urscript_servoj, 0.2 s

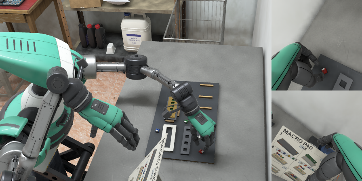R joints 138 54 -62 91 -92 115 -145, 469 -279 387, 0 0 -100, 100 0 0, 96, tips 15 -12 123, 21 106 124, 4 106 125, -13 107 122, -28 104 102. L joints 96 22 -68 75 65 -70 18, 672 12 53, 0 0 -100, -85 53 -1, 10, tips 15 -29 124, 15 -64 125, 6 -44 74, -10 -40 66, -21 -39 59. Torso joints 145. Base. Camera 743 -859 1077, -25 72 -65, 97 24 -10
servoj([2.4095, 0.9464, -1.0875, 1.5810, -1.6093, 1.9985, -2.5233]) # right
rq_move(0) # right
set_thumb([0.015, -0.012, 0.123]) # right
set_index([0.021, 0.106, 0.124]) # right
set_middle([0.004, 0.106, 0.125]) # right
set_ring([-0.013, 0.107, 0.122]) # right
set_little([-0.028, 0.104, 0.102]) # right
servoj([1.6747, 0.3831, -1.1906, 1.3101, 1.1410, -1.2169, 0.3217]) # left
rq_move(228) # left
set_thumb([0.015, -0.029, 0.124]) # left
set_index([0.015, -0.064, 0.125]) # left
set_middle([0.006, -0.044, 0.074]) # left
set_ring([-0.010, -0.040, 0.066]) # left
set_little([-0.021, -0.039, 0.059]) # left
set_torso([0.145])
set_base([0.000, 0.000, 0.0000])

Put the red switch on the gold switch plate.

servoj([1.6584, 0.3849, -1.1945, 1.3102, 1.1312, -1.2021, 0.3217]) # left
rq_move(227) # left
set_index([0.015, -0.065, 0.125]) # left
